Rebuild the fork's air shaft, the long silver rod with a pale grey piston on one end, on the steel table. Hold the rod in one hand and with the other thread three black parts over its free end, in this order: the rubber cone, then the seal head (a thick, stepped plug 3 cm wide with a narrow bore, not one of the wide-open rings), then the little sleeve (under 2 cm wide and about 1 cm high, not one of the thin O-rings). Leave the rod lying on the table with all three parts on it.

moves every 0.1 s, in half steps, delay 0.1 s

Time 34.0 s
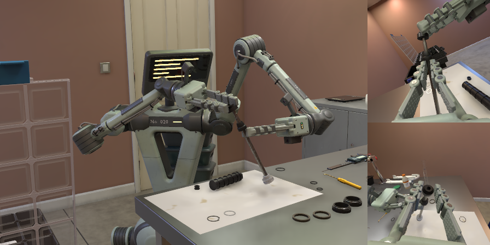C511 R523540506566511425427534441028e415576578 L539559505409499458459521589009e551507582

hold
R502502499
R502506499
R504508500
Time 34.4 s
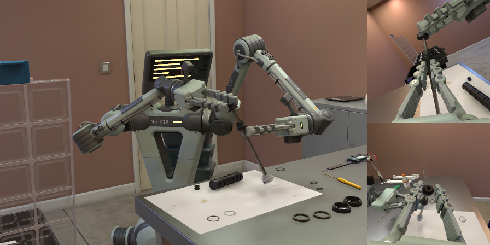C511 R523539506566511425427534441028e415576578 L539558505409499458459521589009e551507583

R504508500
R504510500
hold
hold
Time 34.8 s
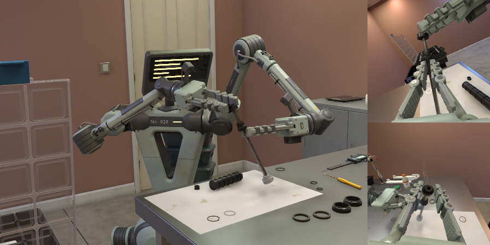C511 R523540506566511425427534441028e415577578 L539559505409499458459521589009e551507582

R504508500503500501500
hold
hold
R502502499
R499500498
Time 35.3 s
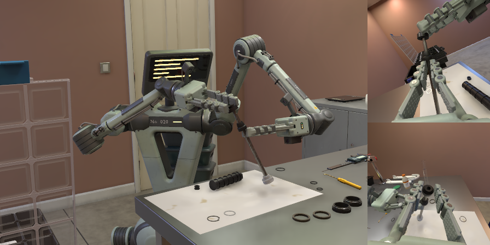C511 R523540506565511425427535441028e415576578 L539559505409499458459521589009e551507582

R499500498
hold
R502506499
R504508500
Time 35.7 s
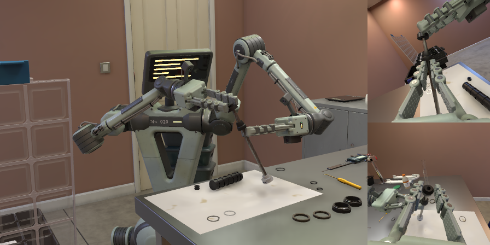C511 R523539506566511425427535441028e415576578 L539558505409499458458521589009e551507583

R504510500
R504510500
hold
hold
